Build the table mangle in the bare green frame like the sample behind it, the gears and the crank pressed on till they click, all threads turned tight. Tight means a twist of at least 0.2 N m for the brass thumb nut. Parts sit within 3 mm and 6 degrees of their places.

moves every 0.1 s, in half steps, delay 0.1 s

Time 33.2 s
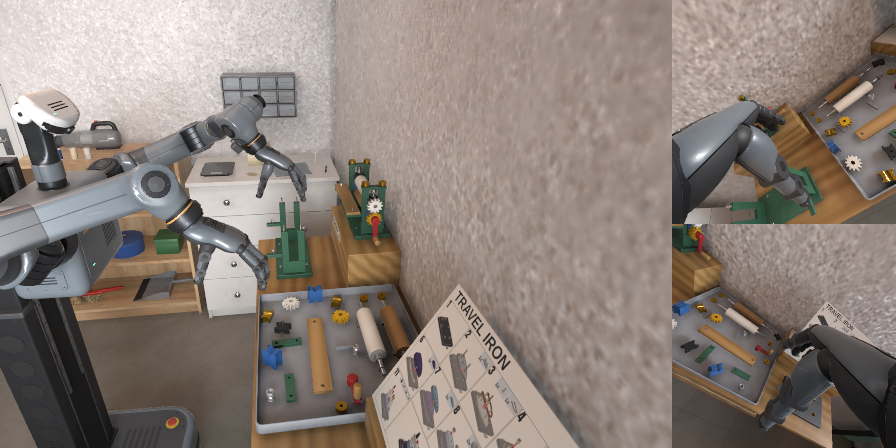C526 R452611412500600500599500511096t517487622i529606624m506607625r482607621e349583368 L464611516501600499401500489096t517513622i529394623m506393625r482393621e388590583

hold
R500496500 L500496500
R500484500e500484500 L500484500e500484500
R500468500e500466500 L500470500e500468500
R498456500e500456500 L498456500e500456500
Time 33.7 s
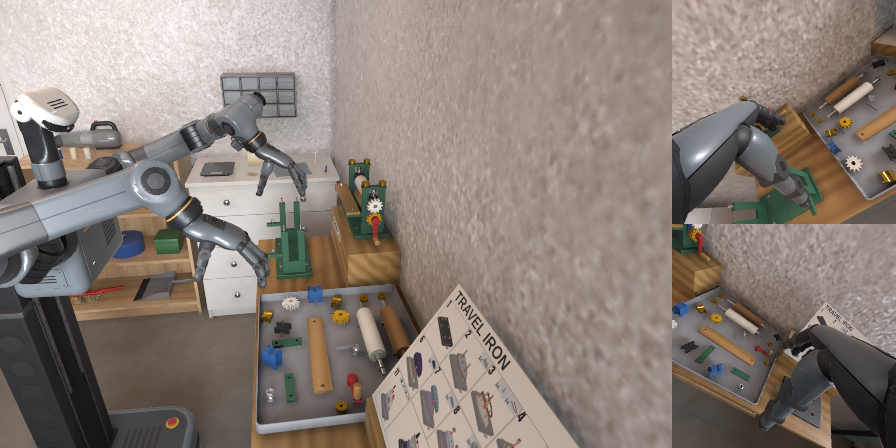C526 R452609412500600500599500511096t517487622i529606624m506607625r482607621e349583368 L464608516500600499401500489096t517513622i529394623m506393625r482393621e388588583

R498448502e502458500 L498448500e500454498
R500448500e504462500 L498448500e500454498
R500456500e502464498 L500456500e500458500
R500458500e500460500 L502458500e500460500
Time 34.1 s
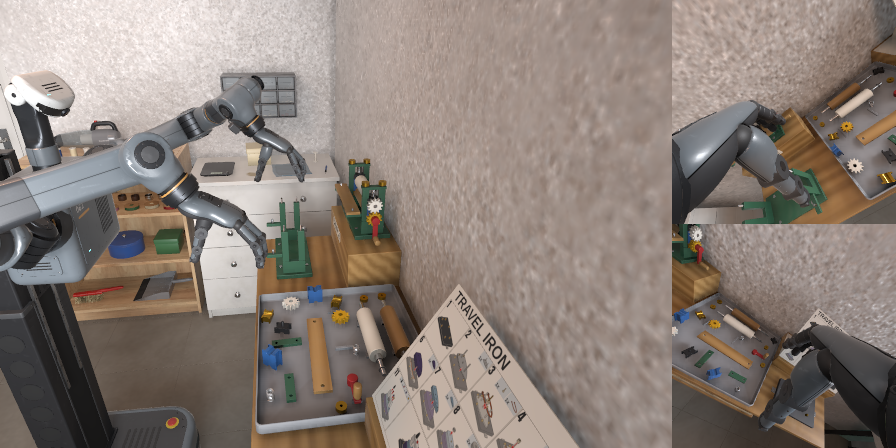C526 R452598412500600500599500511096t517487622i529606624m506607625r482607621e350574368 L464598516501600499401500489096t517513622i529394623m506393625r482393621e388579582

R500462500e498458500 L500462500e500462500
R500462500e500460500 L498462500e500460502
R500458502e500458500 L498460500e500458500
R500460500e498458500 L500458500e500458500
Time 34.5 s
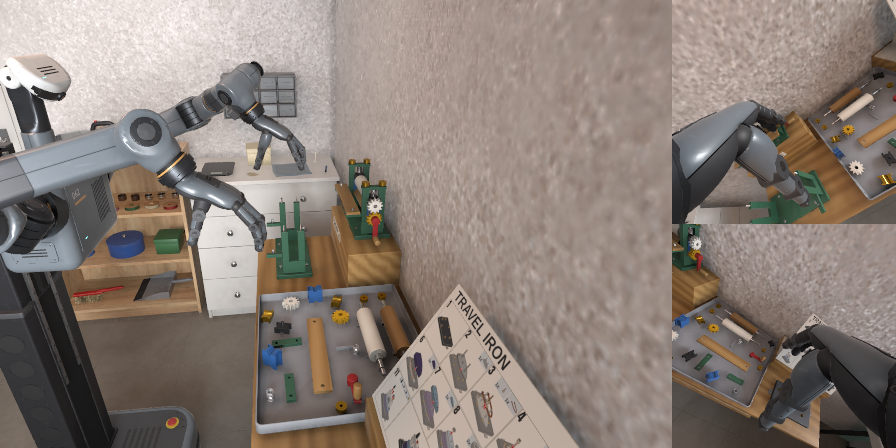C526 R452589412500600500599500512096t517487622i529606624m506607625r482607621e350565368 L464589516501600499401500489096t517513622i529394623m506393625r482393621e388570582

R500462498e498458500 L500462500e500462502
R500470500e494454502 L500472500e500464504
R500484500e494470502 L500486500
Re498490500 L500496502
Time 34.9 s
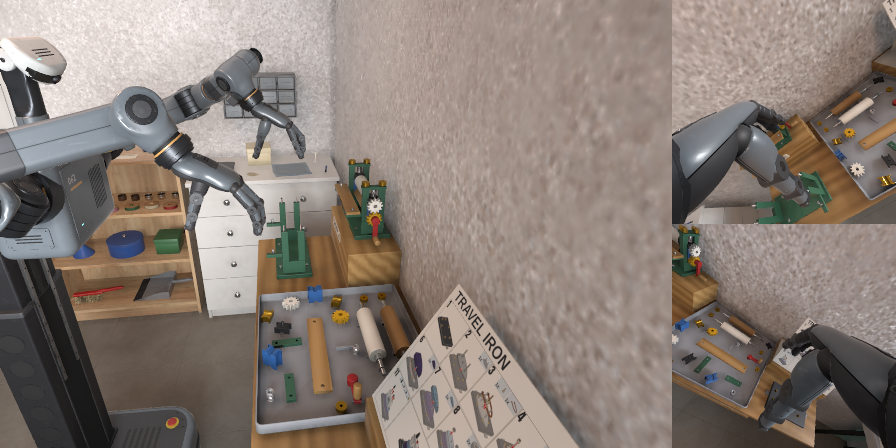C526 R452582412500600500599500511096t517487622i529606623m506607625r482607621e349556368 L464582516500600499401500489096t517513622i529394623m506393625r482393621e388561583

hold
hold
hold
R498500500
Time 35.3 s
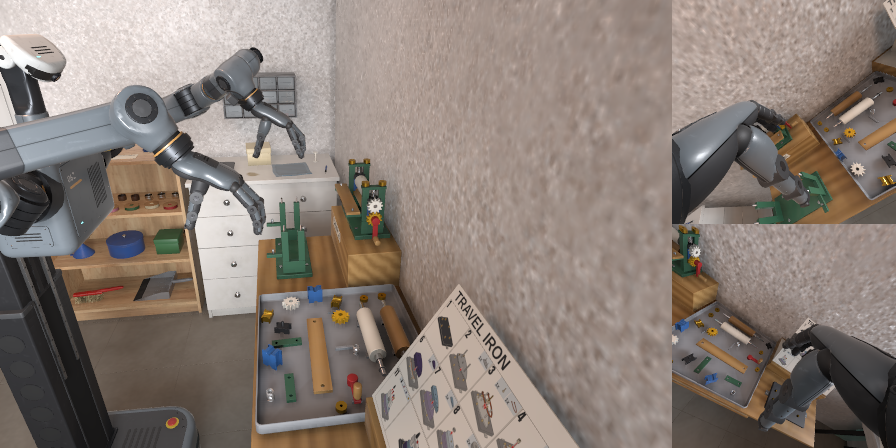C526 R452582412500600500599500511096t517487622i529606623m506607625r482607621e349554368 L464582516500600499401500489096t517513622i529394623m506393625r482393621e388561583

B500500497
B500500490
B500500479
L500500496 B500500468
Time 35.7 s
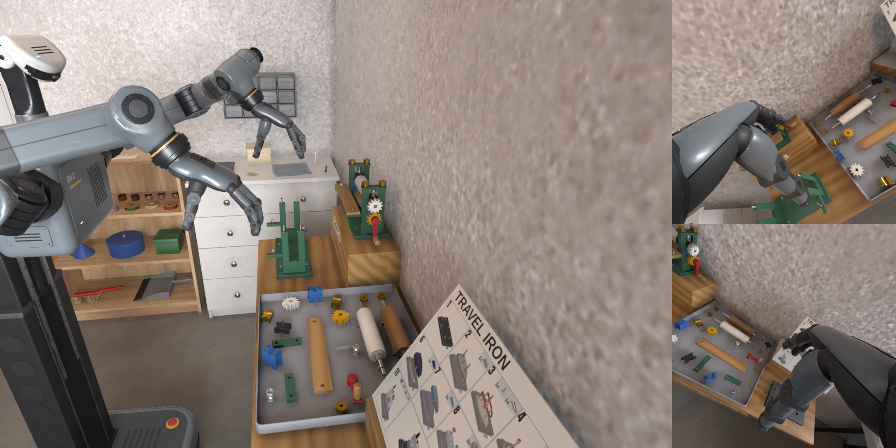C526 R451582410500600499600500510096t517487622i529606623m506607625r482607621e348554368 L464582514501600499400500491096t517513622i529394623m506393625r482393621e389561582

B500500459
R498500494 B500500451
L498498496 B500500444
B500500437
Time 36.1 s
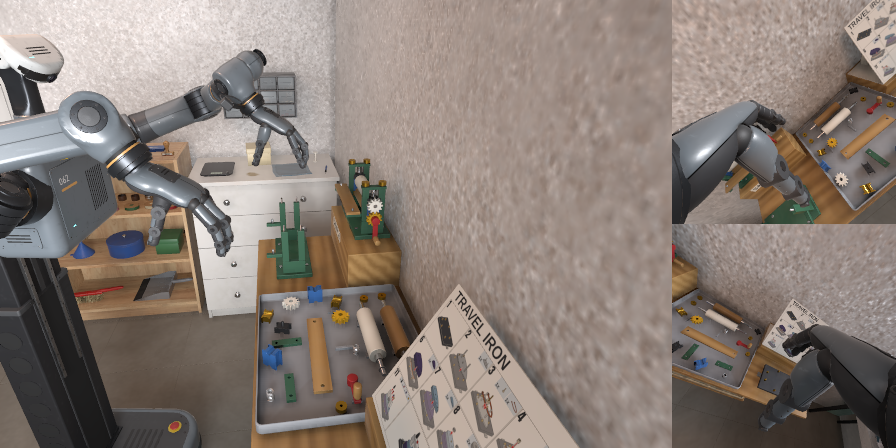C526 R440582393500600499600500497096t517487622i529606623m506607625r482607621e334554365 L467582494500600499400500503096t517513622i529394623m506393625r482393621e400561573

R498498500 B500500432
B500500426
L500498498 B500500422
R496500498 B500500419
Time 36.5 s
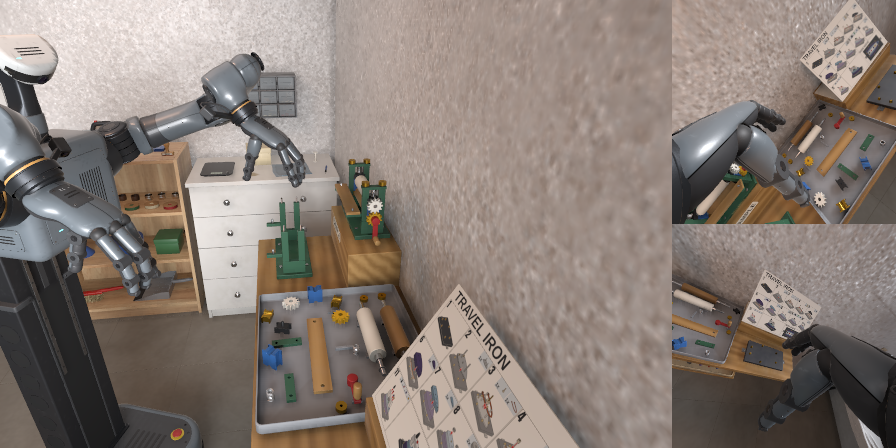C526 R418582369500600499597500477096t517487622i529606623m506607625r482607621e309554363 L465582463500600499403500524096t517513622i529394623m506393625r482393621e415560554

B500500417
B500500417
B500500417
R500498502 B500500420
